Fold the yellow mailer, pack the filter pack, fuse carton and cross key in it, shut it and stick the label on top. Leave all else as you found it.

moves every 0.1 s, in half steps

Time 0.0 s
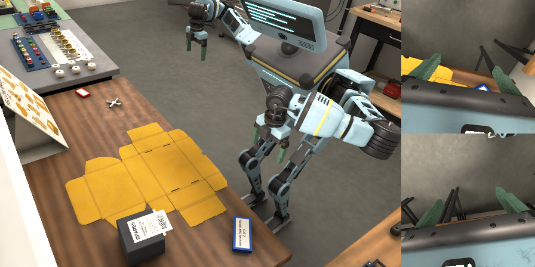C539 R501678619500600500558500419110e536642684 L565687455500600501559501419110e635644426

hold
hold
R501500494498502498500
R504502485493504497500
R507504477487506496500
R510502468483508492500
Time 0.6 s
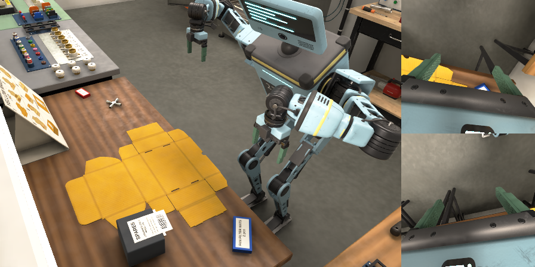C539 R502679615503600494555493417110e536642684 L565687455500600501559501419110e635644426

R514500458480510489500
R517498447476512487500
R520496441473516484500e486518498
R525490434469518478500e483522496
R528484427466520473500e483518494
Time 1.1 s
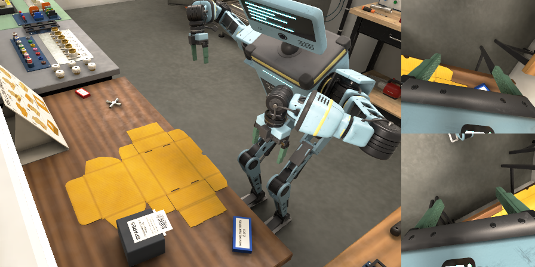C539 R507677600515593468539464415110e532646684 L565687455500600501559501419110e635644426

R531474421465524467500e481516493
R533464417464526461500e479520493
R534454414463528455500e479518491
R535442416464530448500e476520487
R533428417467530440500
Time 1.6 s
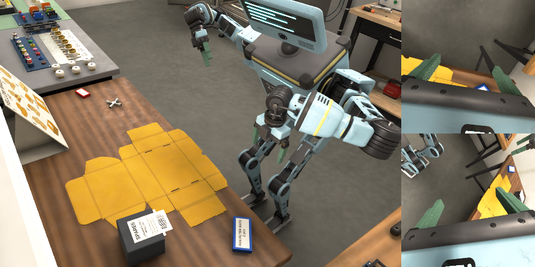C539 R516665577536566434495431428110e526651681 L565687455500600501559501419110e635644426

R529418421468530432500
R522410424471530423500
R514402429476528415500
R503398435479526408500
R490398443484522401500
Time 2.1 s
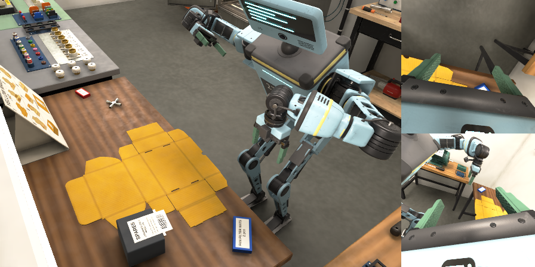C539 R520639557546514412428449454110e518655675 L565687455500600501559501419110e635644426

R478400447489518396500
R465408450495516392500e466512471 Le500500502
R453420450500512387500e468504470 Le500500502
R442436450504508382500e467500468 Le500500502
R436456448507506382500e465500465
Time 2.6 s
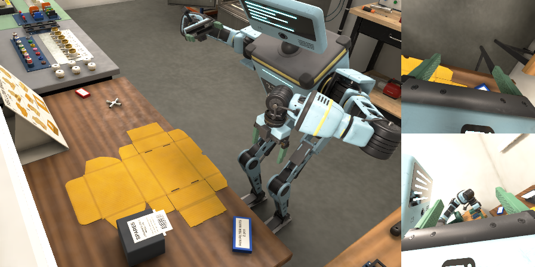C539 R508618543526472407415540465110e508658667 L565687455500600501559501419110e635644426

R434476447513504381500e467498464
R433498443517504378500
R439520442519504380500
R447542443524504382500
R458562443528506383500
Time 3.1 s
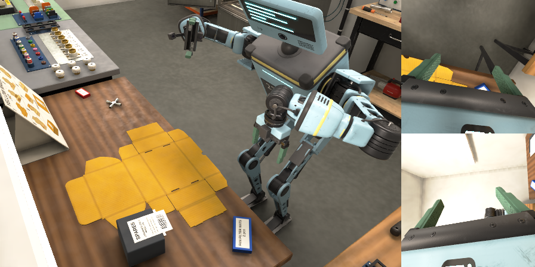C539 R492622528491481402501598481110e500656656 L565687455500600501559501419110e635644426

R471578450530510387500
R482588458533514392500e478482461 Le500500500
R494592471536518400500e484474462
R503594481537522404500e485474466
R513596494540526412500e487472467
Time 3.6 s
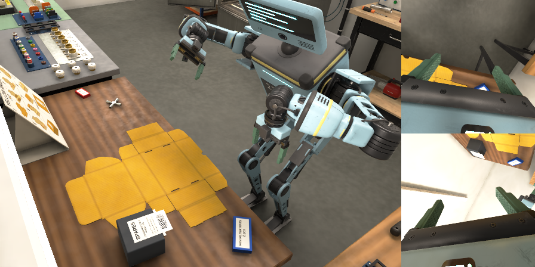C539 R489647519478529407583556498110e494651645 L565687455500600501559501419110e635644426

R520588509541530419500e489474467
R525580521542534425500e492472469
R529570530541536434500e494470475
R530560540542538441500
R533552546543538449500
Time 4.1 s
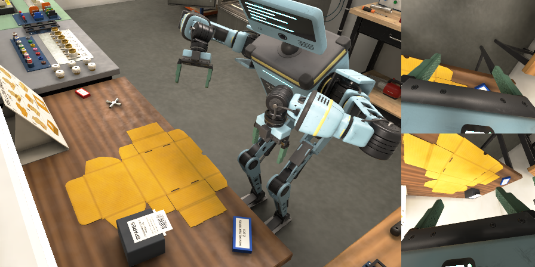C539 R497666527484573434597499476110e492644638 L565687455500600501559501419110e635644426

R531540550540538456500
R530530552539538462500e501470482
R528522555538536470500
R528514553537534475500
R525510551533530479500
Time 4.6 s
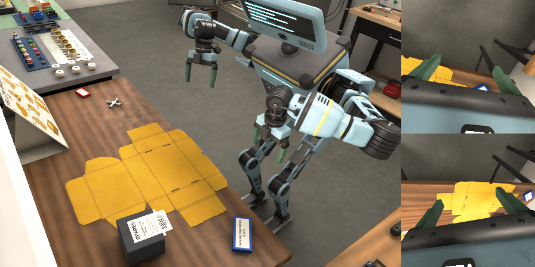C539 R505673541493594467580486442110e492637633 L565687455500600501559501419110e635644426

R523504549532528483500
R521500546529526488500
R518496540527522490500
R515496534523518493500
R512496529520516495500
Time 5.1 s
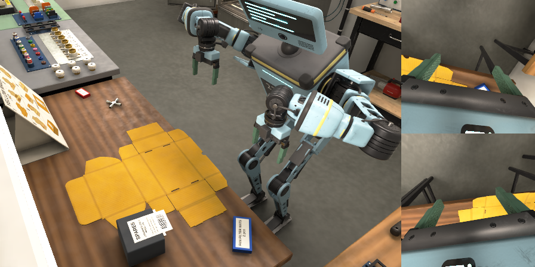C539 R510672552498600492564495424110e493633630 L565687455500600501559501419110e635644426

R510496525516514496500
R507496519512510496500
R504496514508506499500
hold
hold
R500500500
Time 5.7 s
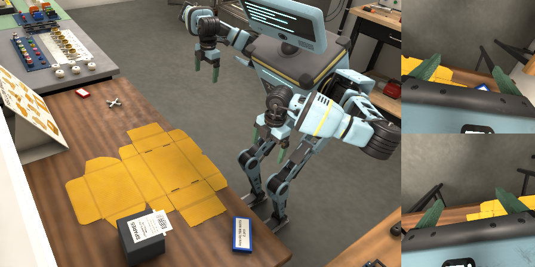C539 R511671556500600500559500419110e493631629 L565687455500600501559501419110e635644426

B504500499
B515500497
B529501493
B543501490
B553501488
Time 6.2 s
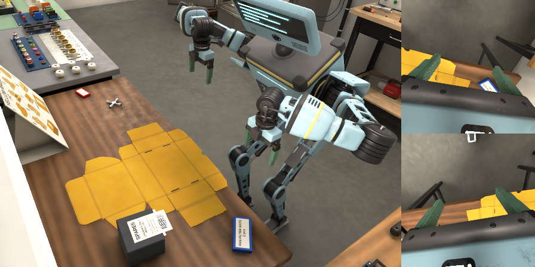C539 R503671551500600499557500418110e485631625 L555687450499600501557501418110e624644419

B558501487
B559501487
B556501487
B550501488
B540501491
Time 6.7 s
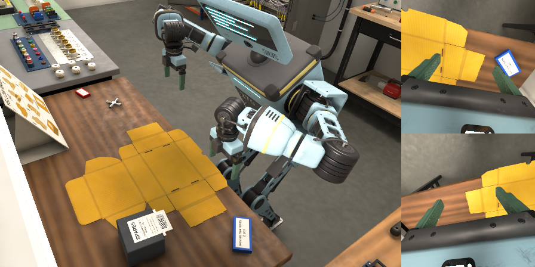C539 R476672539500600500553500415110e463631613 L523687434500600501553501415110e592644401

B527501494
B511501497
hold
hold
hold
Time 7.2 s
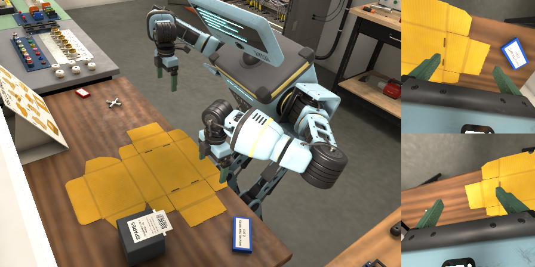C539 R471671536500600500552500415110e458631611 L517687432500600501552501415110e584644397

hold
hold
hold
hold
hold
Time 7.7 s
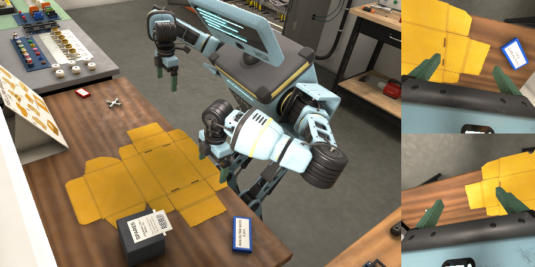C539 R471671536500600500552500415110e458631611 L517687432500600501552501415110e584644397

R510512482495500497490 L504506501500500500490
R521526463491500495468 L510512503500500500468
R536542438485500492500 L517522506
R547556419480500487466 L523530507500500500463
R552562408478500485500e480522444 L525532509
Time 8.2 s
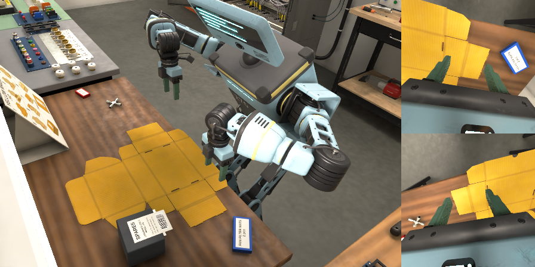C539 R478680524506599489552488415064e455635603 L520692433500600501552501415064e587646396

R553562406476502485468 L525532509500500500468
R555562405476502485500 L527532508
R555562405476502485469 L527532508500500500469
R553562406476500485500e488540433 L525532509
R552560410476500485482 L523530509498500498482
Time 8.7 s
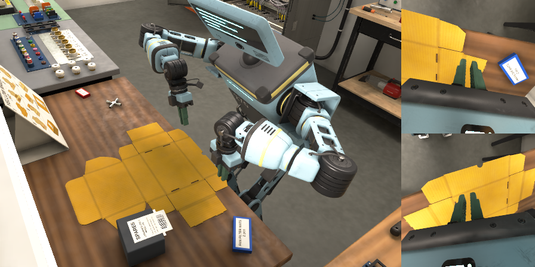C539 R492697498518593469548464420010e451644586 L527700435500600501552501415009e593650395

R541544430482502488500 L519522505
R526530454487502494500 L513516504500500500500
R513514476492500497500 L507508503
hold
R500500498
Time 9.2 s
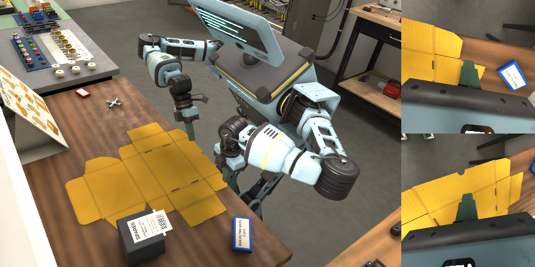C539 R498705487523588460546453424000e450650577 L530704436500600500552500415000e594652395

hold
R500504500 L500504500
R500518500 L500522500
R500536498 L500544502
R498554498502500500500 L500568502e498524498
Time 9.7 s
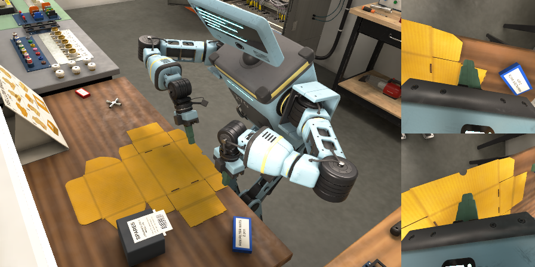C539 R498709487523588459546453424000e450653577 L530709436500600500552500415000e594654395

R498564498 L500576502e498524498
R500550498 L500550502
R502532500 L500518502
R500526500 L498510502
R500526500 L497516505
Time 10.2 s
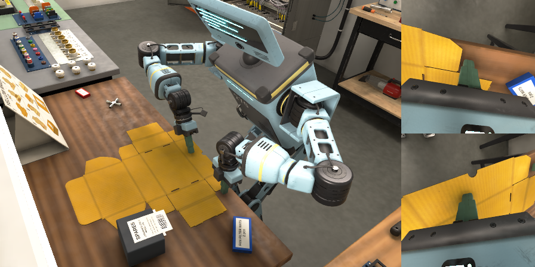C539 R498721487524589460546453424000e450660576 L530721437500600500552500415000e593658395

R498520500e500502498 L493514511
Re500502498 L490506516
L490504516
L492500511
L493486509
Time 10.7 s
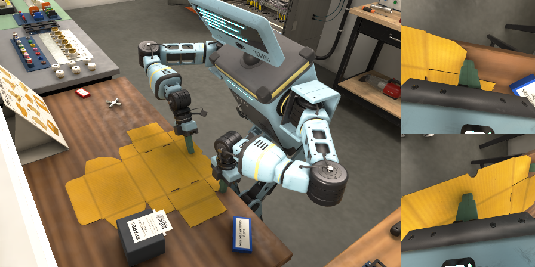C539 R498721487523588460546453424000e450659576 L529721439501600499552498415000e590658395

L492468511
L488456516
L485454520
L480460529
R500518500502502500500 L477468536e465478507
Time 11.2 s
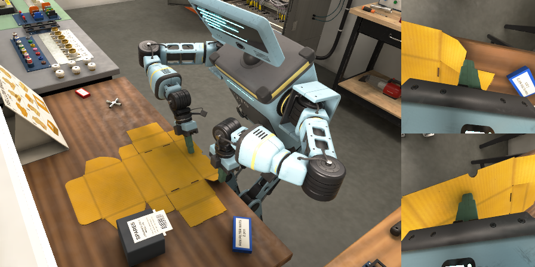C539 R498721487523588460546453424000e450659576 L527710443501600499552498415000e586654395

L473478540e457482510
L470488545e453488511
L470500547e449492513
L474500542
L473504540
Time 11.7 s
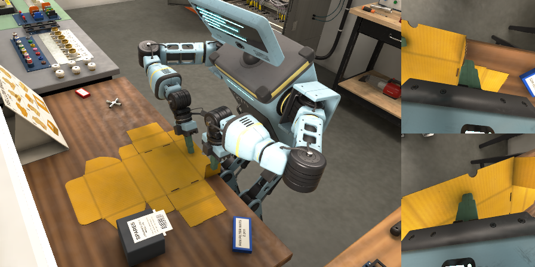C539 R498721487523588459546453424000e450659576 L520707454501600500552499415000e574650399

L473510540
L475518538
L478524533
L482530527
L487534520
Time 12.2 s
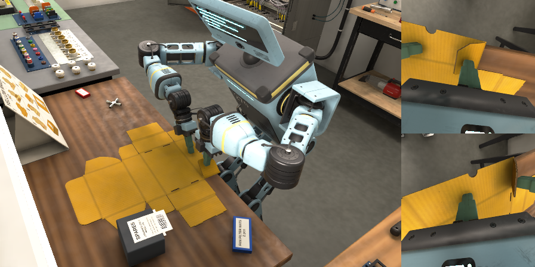C539 R498721487523588459545453424000e450659576 L514713463500600500552499415000e562653403

L490536514
L493534509
L497532505
R498512502 L498526500
R495486509504500501500 L500518498
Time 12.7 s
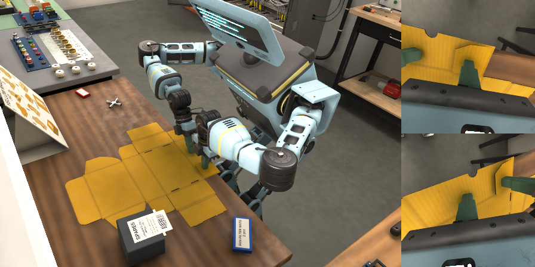C539 R498720487523588459546453424000e450659576 L513719465500600500552500415000e559657405

R487458520509500505500 L500518498e502502498
R469460549516500510500
R454480575522500513500
R446496586526500514500e500468555
R444498589529500516500e503466552
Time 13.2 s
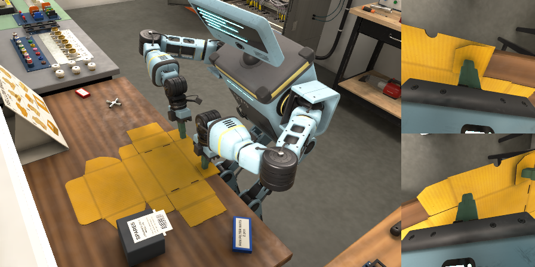C539 R488714504513596476549472417000e450650585 L513719465500600500552500415000e559656404

R444498591529498516500e505474552
R444502589529498516500e505478552 L500518498500500500500
R449522582527500516500e505488538
R455540569526500514500
R473542538518500510500
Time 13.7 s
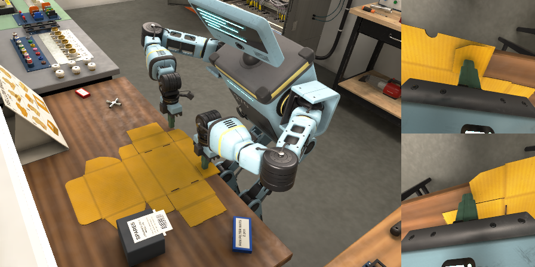C539 R476718524501600498551498414000e451647597 L513719465499600500552501415000e559657404

R495534507
R506518487
R509506480
R506504485
R506500487
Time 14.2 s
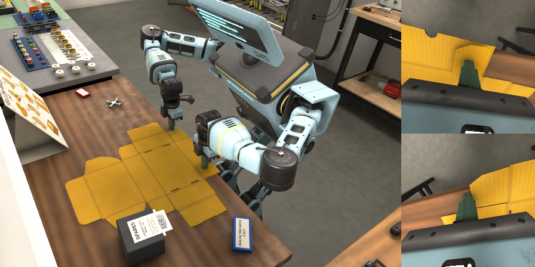C539 R476722524498600502551503414000e450648593 L513719465500600500552500415000e559657404

R506484485
R508466485
R509456480
R513456476
R518462467e504474473
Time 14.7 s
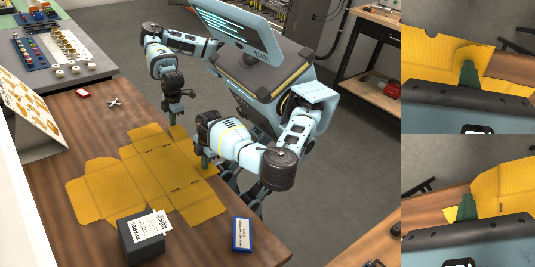C539 R478712522498600502551503414000e451644591 L513719465500600500552500415000e559656404

R523468460
R526478454
R527490452
R526498454
R522498458
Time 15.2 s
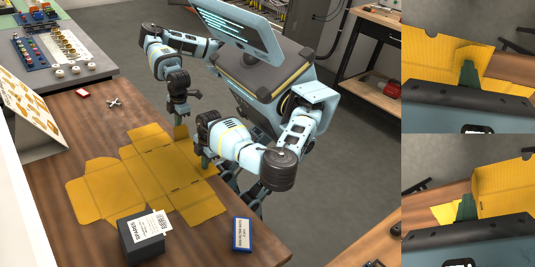C539 R484707511499600501551502414000e452640580 L513719465500600500552500415000e559656404

R524506458
R524512456
R521518461e509502450
R517524465
R514530472
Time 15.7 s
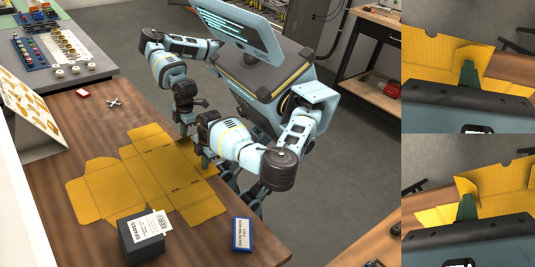C539 R490712500499600501551501414000e454641567 L513719465500600500552500415000e559656404

R513534476
R508536483
R505534489
R501532494
R500526498
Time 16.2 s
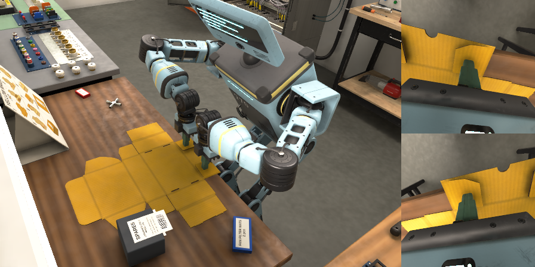C539 R492719497498600500551501414000e454646561 L513719465500600500552500415000e559656404

R498518500
hold
hold
R498496500 L498494500
R498470500e503476506 L498468500
R498428500e506454511 L498424500e502454502
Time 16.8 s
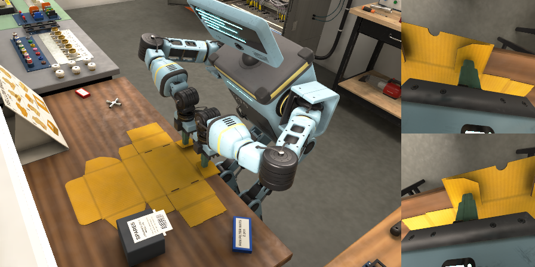C539 R492715497499600501551501414000e454644561 L513715465500600500552500415000e559655404

R496398501e507446519 L498394498e508440501
R474408502e504456528 L470414490507500505500e510460501
R446436504 L439454480515500508500e506492499
R414468504 L409492470522500511500e500518498
R391490503 L390514465526500514500
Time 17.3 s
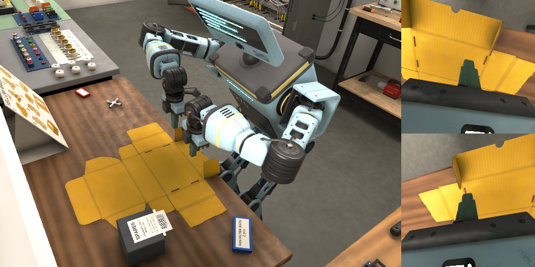C539 R478697498499600500551501414000e455635569 L498700460493599512552514416000e561648404

R382506507 L382524462527500516500
R381510505500500500500 L382526462527500516500
R383520502e493520519 L382526462527500518500
R383528502500500500500e495518507 L386524464527500518500
R385532500 L411518470520500513500
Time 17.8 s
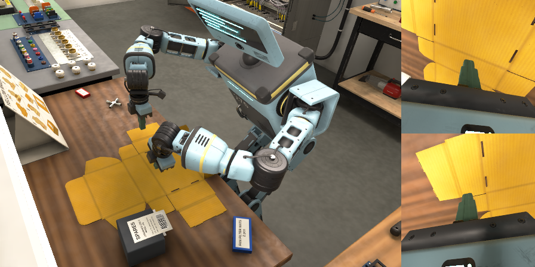C539 R446701500500600501551501414000e452641576 L467706450479591536548542423000e553661408

R393534499 L439514480514500510500
R417528500 L468508490
R443518500 Le496498503
R472508500 L500500500500500502500
R492504499
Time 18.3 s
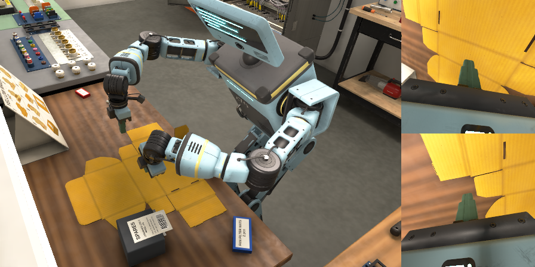C539 R429706500499600501551501414000e451647573 L461707448475588540546547425000e550663410

hold
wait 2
L500500500
R500510498 L500508500
R500526498 L498520500
R499548496 L496536501
